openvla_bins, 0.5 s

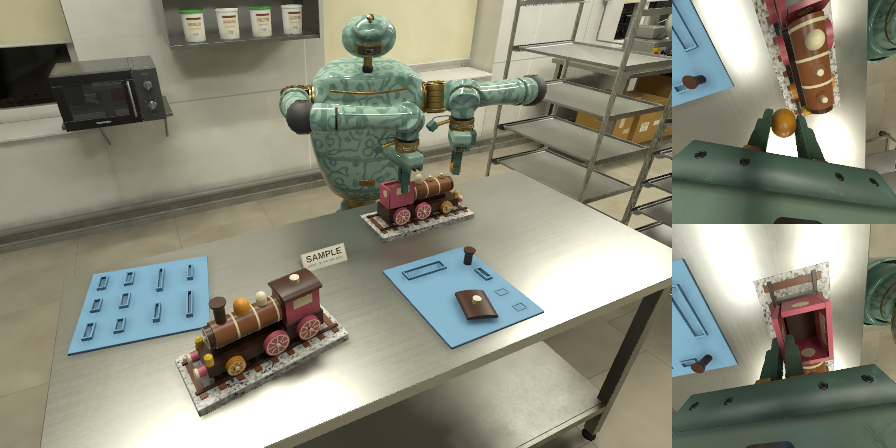R 199 -107 1273, 1 86 52, -41 -47 78, 5. L 352 -167 1273, 2 85 52, 10 -52 85, 31. Base. Camera 719, -1 -85 -52

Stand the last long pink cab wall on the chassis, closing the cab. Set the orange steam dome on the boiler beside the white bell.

126 130 131 128 128 128 0 128 128 128 128 128 128 62 128 128 128
